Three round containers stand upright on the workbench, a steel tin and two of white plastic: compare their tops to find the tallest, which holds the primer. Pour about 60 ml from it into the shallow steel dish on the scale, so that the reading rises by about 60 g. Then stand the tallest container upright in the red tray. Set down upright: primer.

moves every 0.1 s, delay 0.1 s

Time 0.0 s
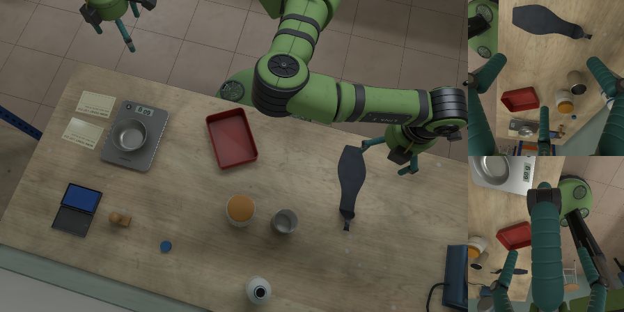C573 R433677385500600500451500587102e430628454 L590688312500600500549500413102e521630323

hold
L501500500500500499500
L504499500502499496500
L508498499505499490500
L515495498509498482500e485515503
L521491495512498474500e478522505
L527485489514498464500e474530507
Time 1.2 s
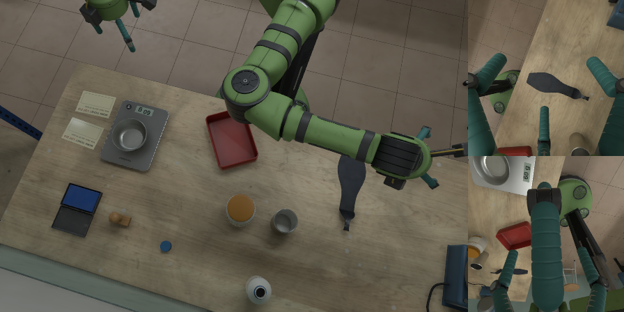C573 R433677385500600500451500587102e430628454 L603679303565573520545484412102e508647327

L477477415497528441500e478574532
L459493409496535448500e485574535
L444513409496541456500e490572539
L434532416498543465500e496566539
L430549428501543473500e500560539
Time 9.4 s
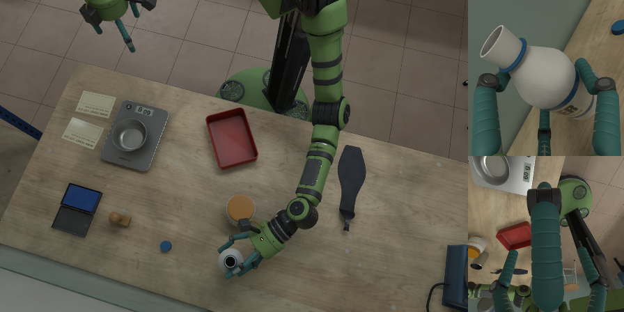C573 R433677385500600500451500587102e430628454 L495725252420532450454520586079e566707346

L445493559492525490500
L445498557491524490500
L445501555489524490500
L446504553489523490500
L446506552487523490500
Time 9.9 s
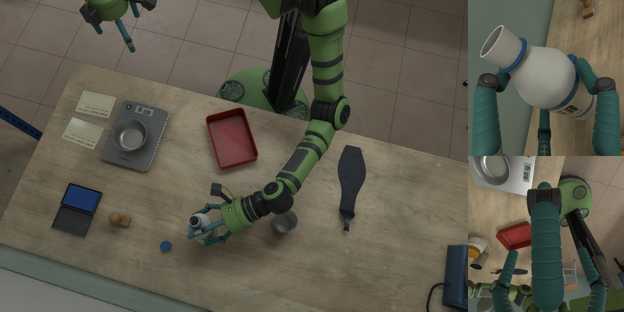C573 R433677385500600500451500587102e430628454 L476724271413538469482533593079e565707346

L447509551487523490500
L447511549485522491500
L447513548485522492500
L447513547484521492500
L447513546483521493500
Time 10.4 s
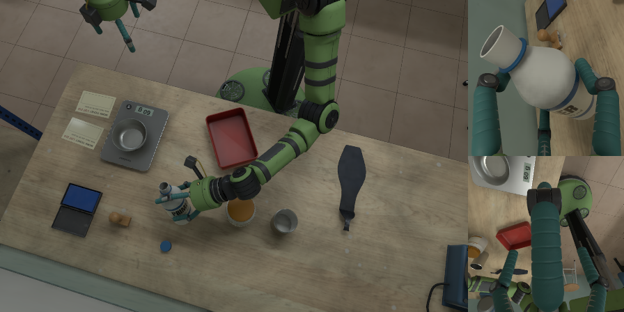C573 R433677385500600500451500587102e430628454 L456728289412545487513550586079e558708345

L447511544482520494500
L448511543481519495500
L449509541480519495500
L450508540479518496500
L451507538478517497500
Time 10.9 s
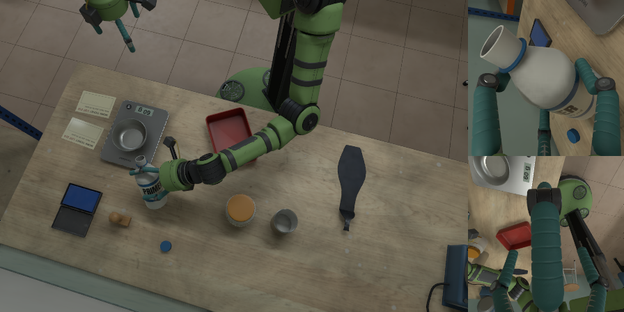C573 R433677385500600500451500587102e430628454 L436732306414551498538566565079e545708344

L454506536477516498500
L457504534477515499500
L461502530476513499500
L466501525475511500500
L476503517474508501500
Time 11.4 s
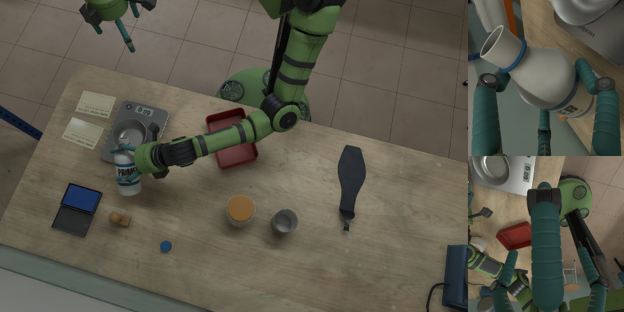C573 R433677385500600500451500587102e430628454 L419735318415553500550580535079e532708346

L485506509473505501500
L493507503474503502500
L497507501476501502500
L499505500481501502500
L500504500486500501500
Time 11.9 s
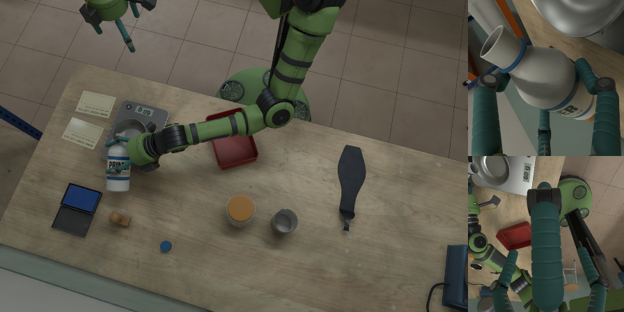C573 R433677385500600500451500587102e430628454 L414737321414550488550587504079e529709350

hold
hold
L501500500498500500500
hold
hold
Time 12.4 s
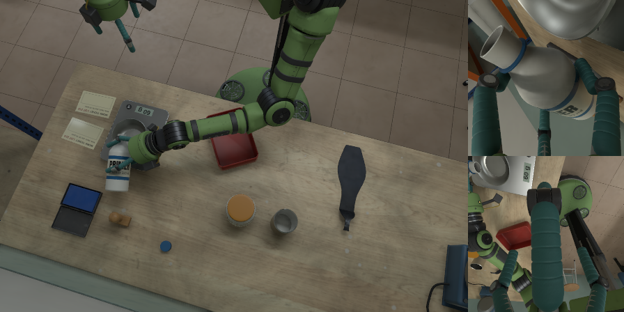C573 R433677385500600500451500587102e430628454 L414738321414548483549587495079e530711352

hold
hold
hold
hold
hold
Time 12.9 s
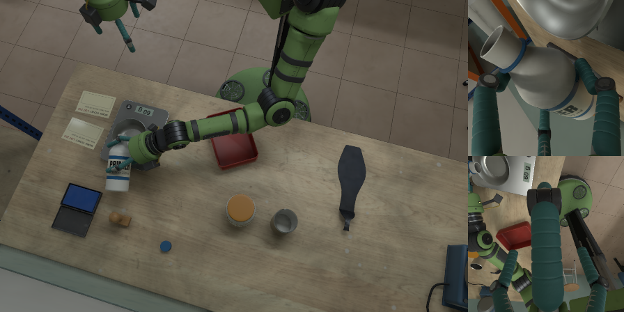C573 R433677385500600500451500587102e430628454 L414738321414548483549587495079e530711352

hold
L500499500497500500500
L500498500493500500500
L500498501491500501500
L500497501490500501500
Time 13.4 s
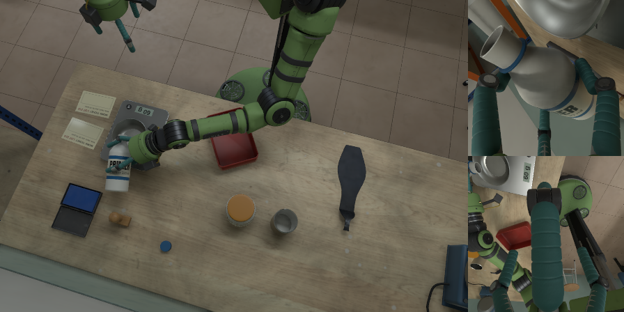C573 R433677385500600500451500587102e430628454 L414738321414547482549587492079e530711352

L500498501492500501500
hold
L500499500
hold
hold
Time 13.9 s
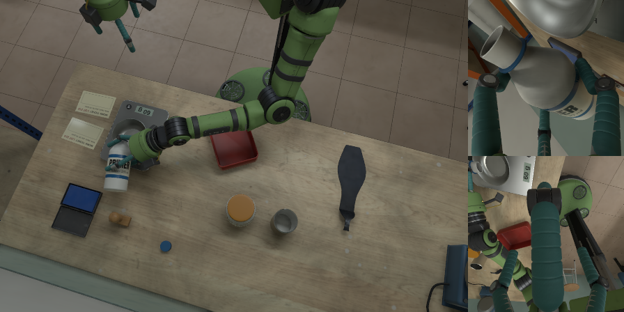C573 R433677385500600500451500587102e430628454 L414737321413545478549586485079e530712354

hold
hold
hold
hold
hold
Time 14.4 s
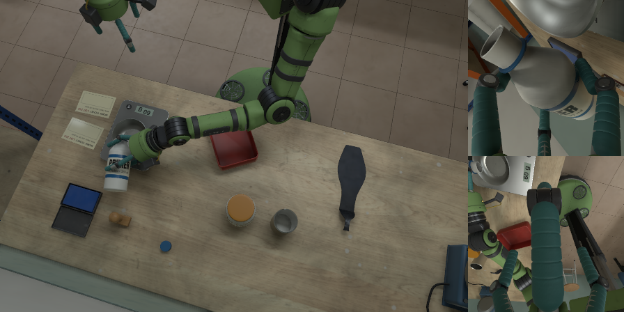C573 R433677385500600500451500587102e430628454 L414737321413545478549586485079e530712354

hold
L500499500498500500500
L500498501495500500500
L500498501493500501500
L501498501492500501500
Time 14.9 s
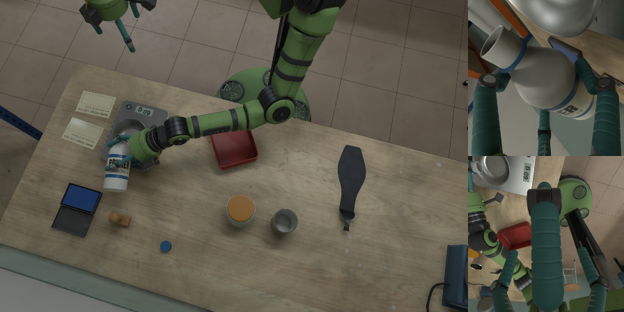C573 R433677385500600500451500587102e430628454 L414737321413545477549586483079e530713354

L501498501e502502502
Le501500500
hold
hold
hold
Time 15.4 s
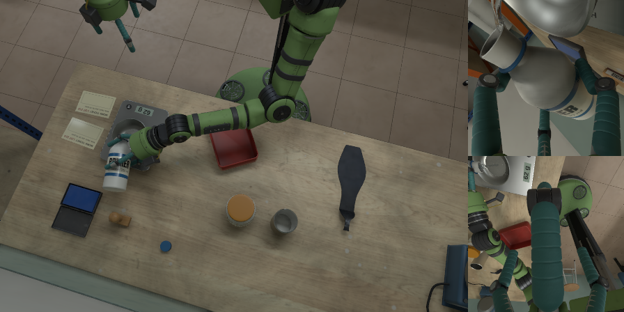C573 R433677385500600500451500587102e430628454 L414737321413542474548585478079e531713355

hold
hold
hold
hold
hold
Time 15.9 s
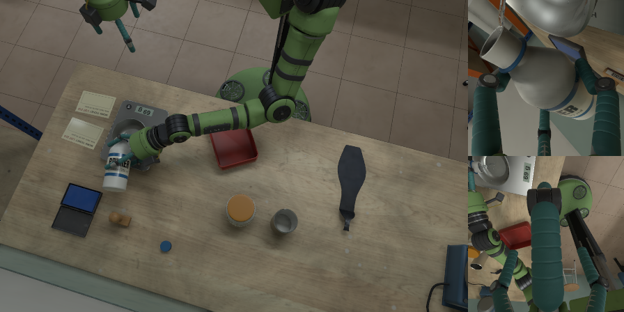C573 R433677385500600500451500587102e430628454 L414737321413542474548585478079e531713355

L500499500499500500500
L500498501497500500500
L500497501495500500500
hold
hold
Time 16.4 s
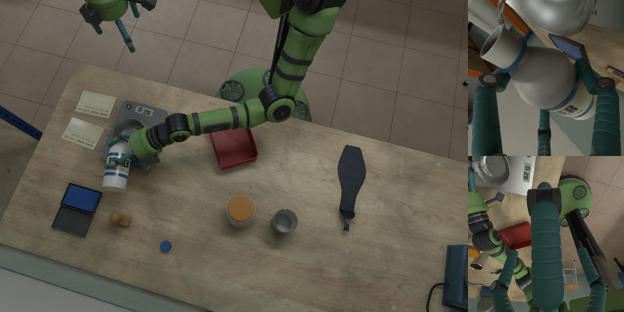C573 R433677385500600500451500587102e430628454 L414736322413542473548584476079e531713356

hold
hold
hold
hold
hold
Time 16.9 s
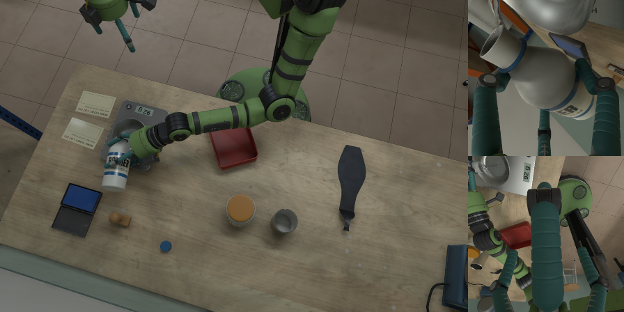C573 R433677385500600500451500587102e430628454 L414736322413541472548584474079e531714356

hold
hold
hold
hold
hold
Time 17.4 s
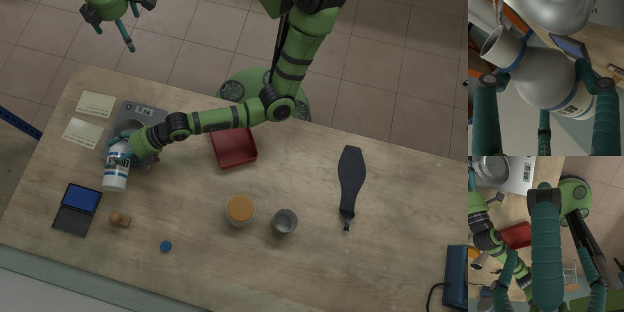C573 R433677385500600500451500587102e430628454 L414736322413541473548584474079e531714356

hold
hold
hold
hold
hold
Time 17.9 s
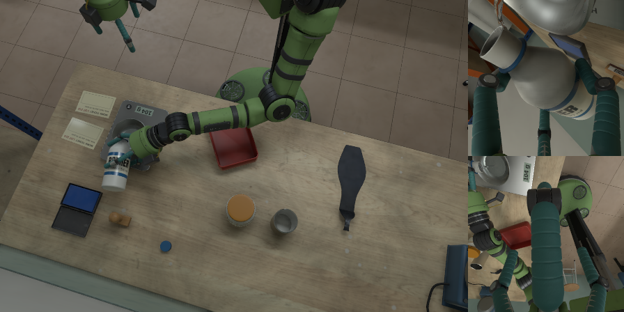C573 R433677385500600500451500587102e430628454 L414736322413541473548584474079e531714356

L500498501497500500500
L500497501496500501500
hold
hold
hold
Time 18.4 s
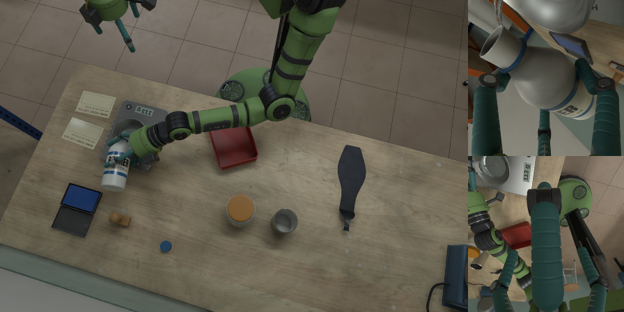C573 R433677385500600500451500587102e430628454 L414735322413540471548583472079e531714357

L500499500500500500500
L500503499507500499500
L500506498515500499500
L500508498522500498500
L501507498524500498500
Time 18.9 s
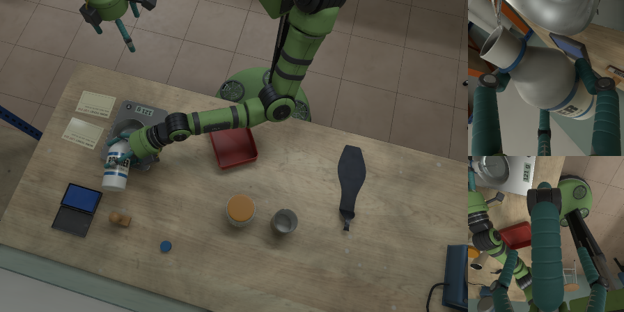C573 R433677385500600500451500587102e430628454 L414736322413542474548585478079e531714356

L500504499518500498500
L501502499511500499500
hold
hold
hold
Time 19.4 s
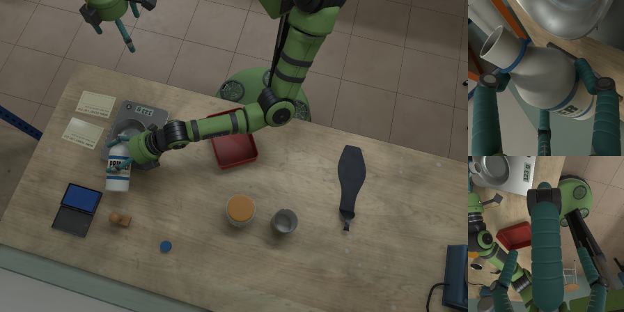C573 R433677385500600500451500587102e430628454 L414738321414548483549587495079e530711351

hold
hold
hold
hold
hold
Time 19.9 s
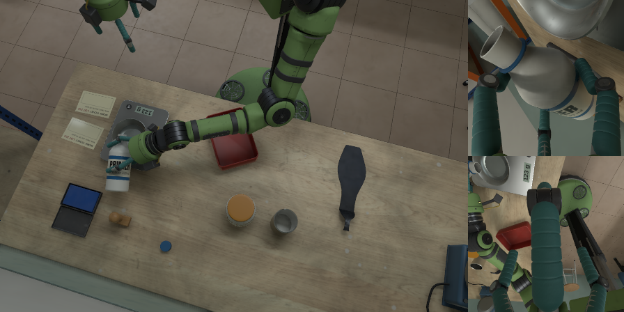C573 R433677385500600500451500587102e430628454 L414738321414548483549587495079e530711351

hold
hold
hold
hold
hold
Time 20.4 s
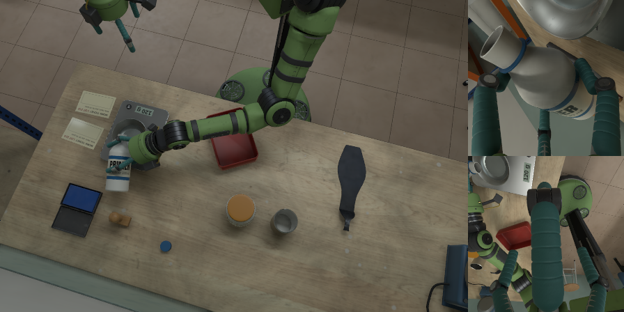C573 R433677385500600500451500587102e430628454 L414738321414548483549587495079e530711351

hold
hold
hold
L500498501503500500500
L500495501506500500500
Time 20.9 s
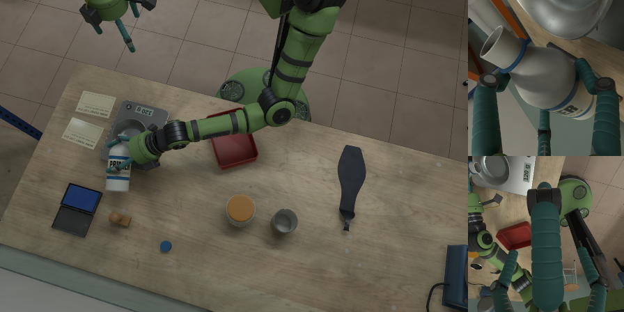C573 R433677385500600500451500587102e430628454 L414738321414548483549587495079e530711351

L503490501513499499500
L508484501518499499500
L515482503523498498500
L521482505525497499500e516496488
L528486507526496499500
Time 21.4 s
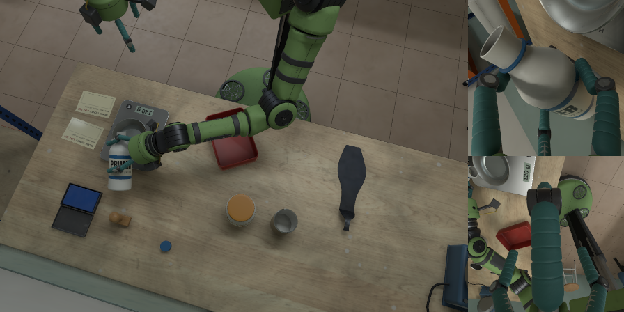C573 R433677385500600500451500587102e430628454 L417733322415552493550585516079e532709348

L532490508526495499500
L536493510526494499500
L539494511526494500500
L542494513526493501500
L545495513526493501500
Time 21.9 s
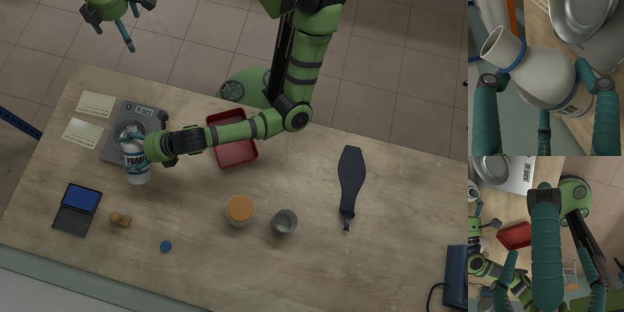C573 R433677385500600500451500587102e430628454 L430730325415553504548574547079e543711348

L547495515526493502500
L549494515526492502500
L551492517526492503500
L552490518525491503500
L554488518525491504500
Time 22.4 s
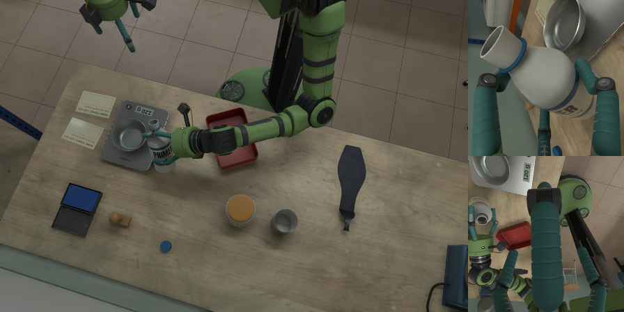C573 R433677385500600500451500587102e430628454 L447728331413548512541556572079e557713351

L556486519524490504500
L559485519524489505500
L561484520524489506500
L565490520524488507500
L567496519522488507500
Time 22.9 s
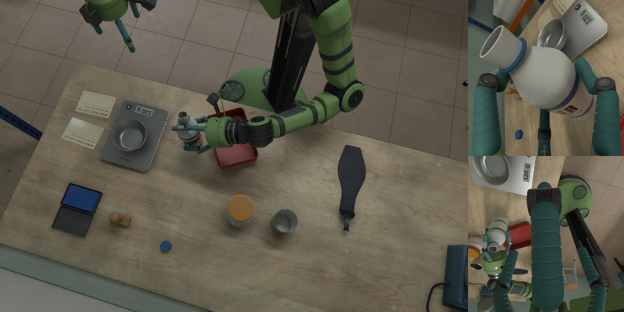C573 R433677385500600500451500587102e430628454 L468723338409538514528532591079e578712363

L568501515516487505500
L565503510510488504500
L554503506504490502500
L540502503502493501500
L524502501500495500500
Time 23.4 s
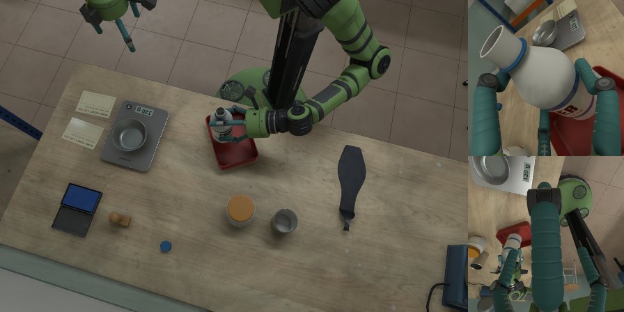C573 R433677385500600500451500587102e430628454 L492723343405531507512517598079e596707385

hold
hold
L501500500
hold
hold
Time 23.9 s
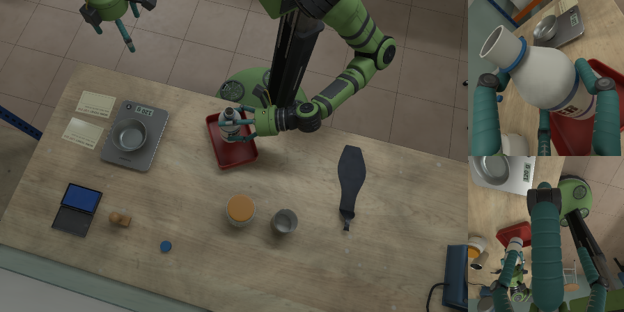C573 R433677385500600500451500587102e430628454 L496723343405531503509517598079e599704391

L500505500
L500511500
L500520500
L500526500
L500530500
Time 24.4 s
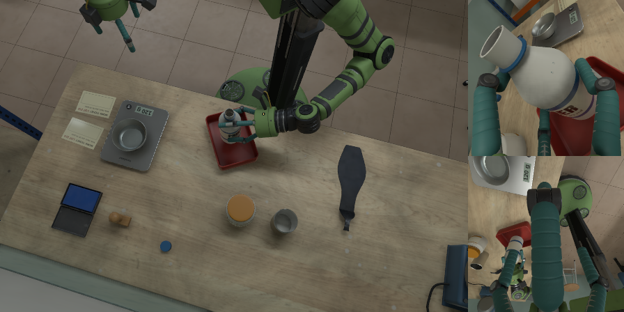C573 R433677385500600500451500587102e430628454 L496727343405531503509517598079e598705392

L500530500
L500527501
L500522501
L500516500
L501511500
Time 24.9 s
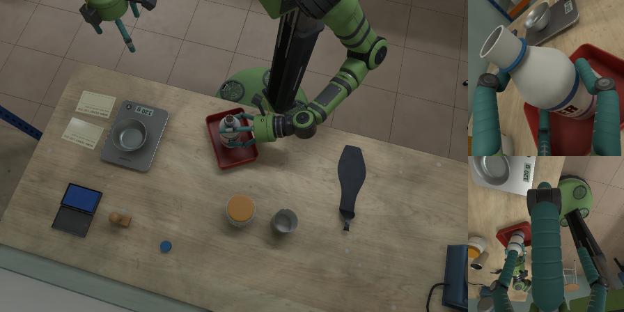C573 R433677385500600500451500587102e430628454 L496737343405531503509517598079e596708393

hold
hold
hold
L500504500501500499500
hold
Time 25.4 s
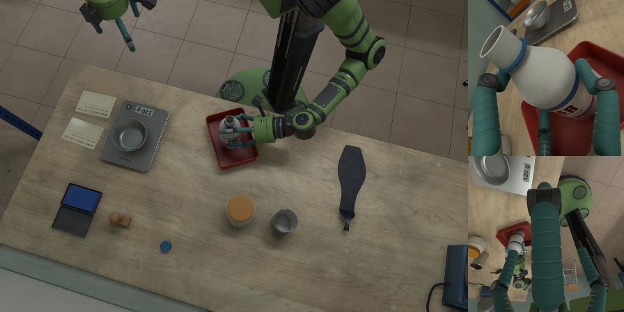C573 R433677385500600500451500587102e430628454 L496738343405530503509518598079e595708394

hold
L500500499500500500500
hold
hold
hold
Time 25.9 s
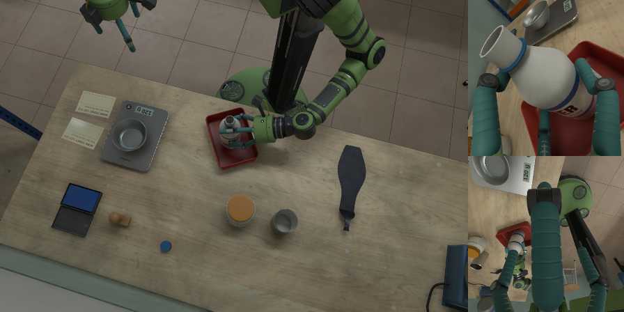C573 R433677385500600500451500587102e430628454 L496738343405530503509517598079e595708394

L500500500
hold
hold
hold
L500500500500500500523
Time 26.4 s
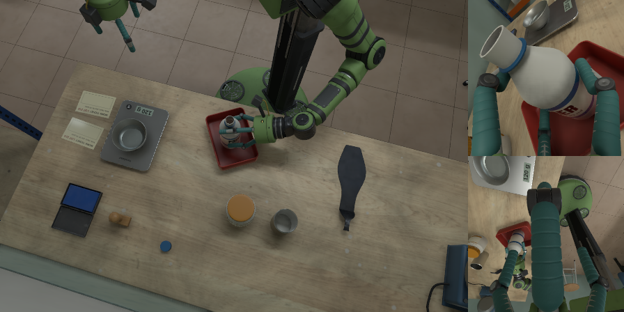C573 R433677385500600500451500587102e430628454 L496738343405530503509518598079e595708394

hold
hold
hold
hold
L503500500
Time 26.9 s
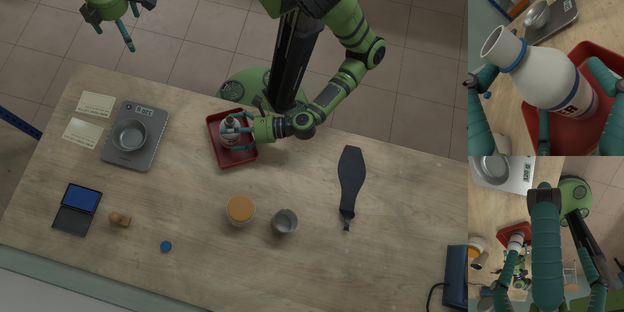C573 R433677385500600500451500587102e430628454 L496738343405530503509518598102e595708394

L507500500501500499500
L516495500
L525488500
L534479499
L540470498
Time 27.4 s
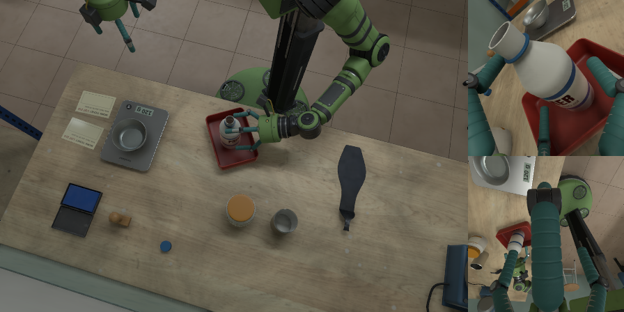C573 R433677385500600500451500587102e430628454 L500736343405531503509517598102e597706395

L542463498
L540459498e521476513
L534462499e513483514
L525469500e506491513
L516479500e501497510
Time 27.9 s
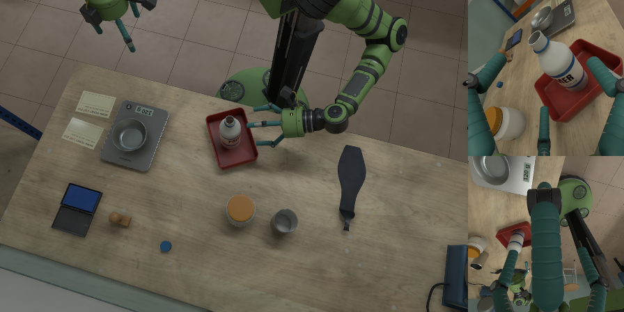C573 R433677385500600500451500587102e430628454 L515723342405532503509517598102e605697399

hold
hold
hold
hold
L501500500
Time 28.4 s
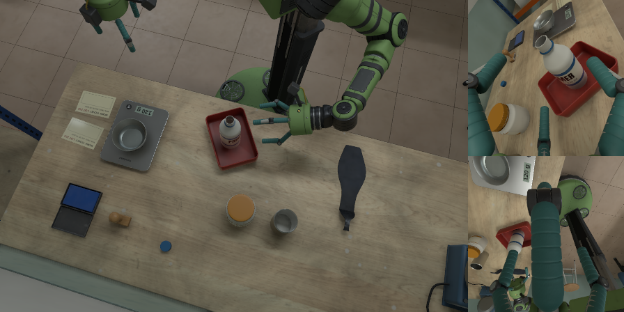C573 R433677385500600500451500587102e430628454 L518719342405531503509517598102e606697402

hold
hold
hold
hold
hold
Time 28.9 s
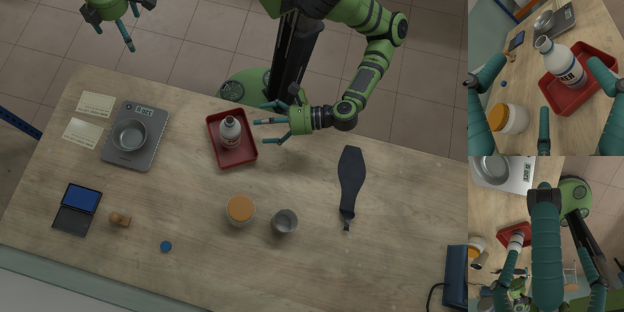C573 R433677385500600500451500587102e430628454 L518719342405531503509517598102e606697402

hold
hold
hold
hold
hold
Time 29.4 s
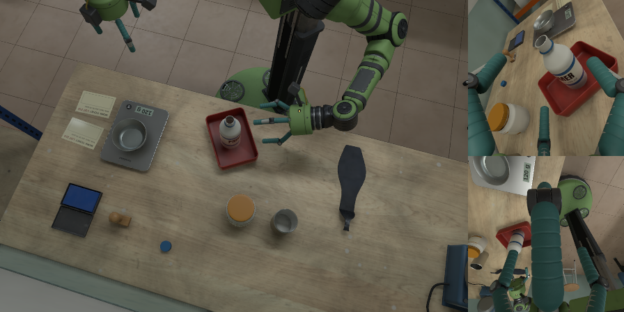C573 R433677385500600500451500587102e430628454 L518719342405531503509517598102e606697402

hold
hold
hold
hold
hold
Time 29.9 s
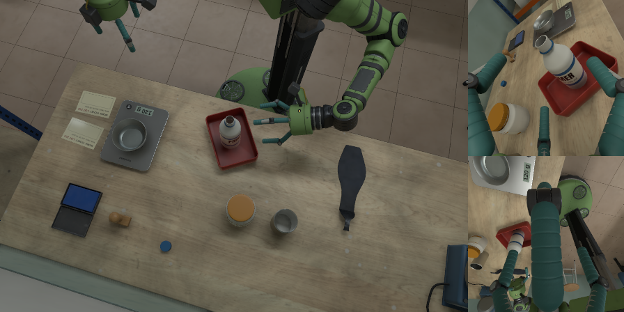C573 R433677385500600500451500587102e430628454 L518719342405531503509517598102e606697402

done
